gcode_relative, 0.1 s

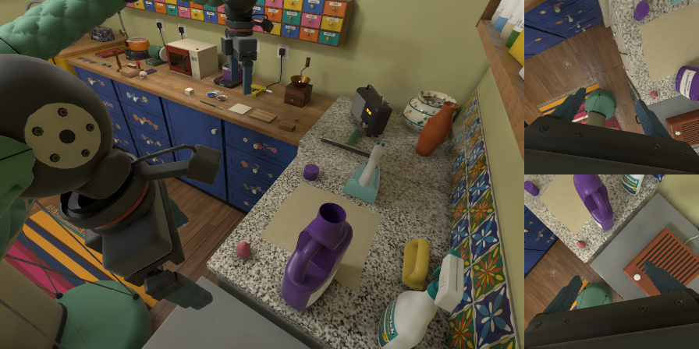R 621 -353 353, 32 7 -94, 19 -98 0, 110. L 778 137 373, -1 0 -100, 17 -98 0, 88. Camera 660 -535 639, 21 72 -66, 97 -24 5

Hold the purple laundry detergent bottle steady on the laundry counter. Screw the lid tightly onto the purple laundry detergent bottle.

T1 G91 G1 X13.5 Y1.4 Z-19.8 A0.6 B-3.3 C1.9 S110.0
T2 G91 G1 X18.3 Y-1.9 Z-15.0 A0.3 B-0.3 C1.7 S88.0
